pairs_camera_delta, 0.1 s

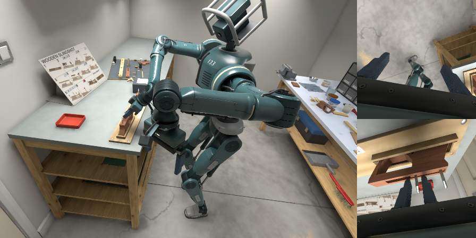R -274 -25 998, -72 52 45, -8 58 -81, 22. L -47 115 556, -10 81 58, -76 -44 48, 110. Base. Camera 690, 10 -81 -58

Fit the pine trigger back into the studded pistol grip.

R: position x=+3 y=-3 z=-2 rotation rx=-0.1 ry=+0.0 rz=+0.0 | base forward=+0 left=+0 turn_left=+0.0
